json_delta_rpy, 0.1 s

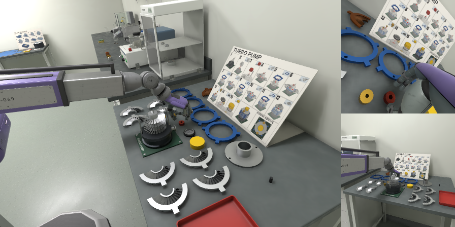R 779 -171 42, 0 0 -100, 86 -51 0, 37, tips 15 21 122, 23 73 123, 6 74 123, -9 31 79, -18 32 70. Base. Camera 401 -760 516, 41 73 -54, 83 -54 -11

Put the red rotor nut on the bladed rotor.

{}
